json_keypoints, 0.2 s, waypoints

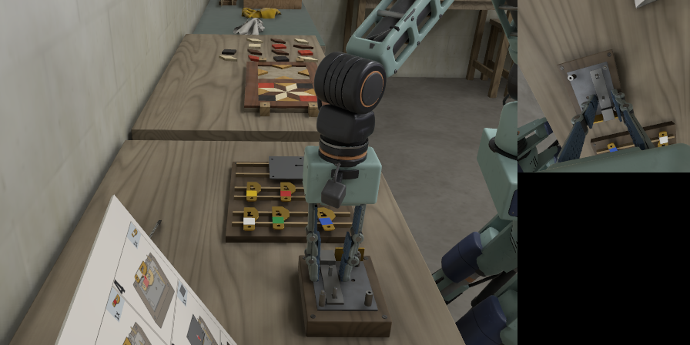R 393 423 55, 1 0 -100, 98 22 1, 35. Base. Camera 376 1044 520, 18 -87 -46, -98 -21 1
{"arm": {"points": [392.5, 423.7, 174.7, 366.4, 417.5, 54.5, 420.2, 429.5, 54.8]}, "base": [0.0, 0.0, 0.000]}

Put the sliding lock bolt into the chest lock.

{"arm": {"points": [392.2, 423.9, 176.6, 366.1, 417.3, 56.4, 420.2, 429.3, 56.7]}}
